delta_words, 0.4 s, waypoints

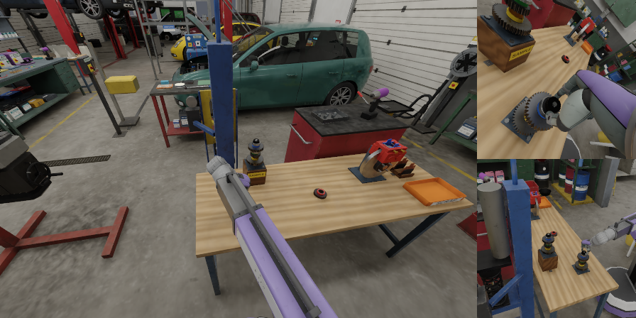R 15 677 590, 0 100 0, 95 0 31, 12, tips 15 25 122, 15 71 123, 7 32 73, -8 28 67, -17 31 57. Camera 861, 0 63 78, 100 0 0

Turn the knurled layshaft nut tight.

R right 0 ccw 54 open 8t500495500i500504500m500502507r500502508l499501509
